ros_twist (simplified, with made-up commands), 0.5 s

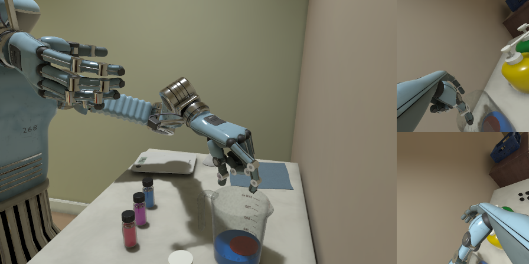R 528 -35 1176, 56 82 -10, 80 -57 -20, 108, tips 16 23 126, 25 155 127, 7 155 127, -11 156 122, -28 156 103. L 696 127 932, 21 -1 -98, -93 31 -21, 36, tips 17 -47 128, 17 -130 128, 7 -70 79, -9 -63 71, -21 -61 61. Camera 897 -382 1224, -47 82 -32, 87 50 0

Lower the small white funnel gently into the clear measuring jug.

right_twist: {linear: {x: 0.000, y: 0.000, z: 0.000}, angular: {x: 0.00, y: 0.00, z: 0.00}}
right_gripper: {position: 0.108}
right_thumb: {thumb_x: 0.000, thumb_y: 0.000, thumb_z: 0.000}
right_index: {index_x: 0.000, index_y: 0.000, index_z: 0.000}
right_middle: {middle_x: 0.000, middle_y: 0.000, middle_z: 0.000}
right_ring: {ring_x: 0.000, ring_y: 0.000, ring_z: 0.000}
right_little: {little_x: 0.000, little_y: 0.000, little_z: 0.000}
left_twist: {linear: {x: 0.000, y: 0.000, z: 0.000}, angular: {x: 0.00, y: 0.00, z: 0.00}}
left_gripper: {position: 0.071}
left_thumb: {thumb_x: -0.002, thumb_y: 0.036, thumb_z: 0.000}
left_index: {index_x: 0.012, index_y: -0.034, index_z: 0.000}
left_middle: {middle_x: -0.005, middle_y: -0.084, middle_z: 0.090}
left_ring: {ring_x: 0.000, ring_y: 0.000, ring_z: 0.000}
left_little: {little_x: 0.000, little_y: 0.000, little_z: 0.000}
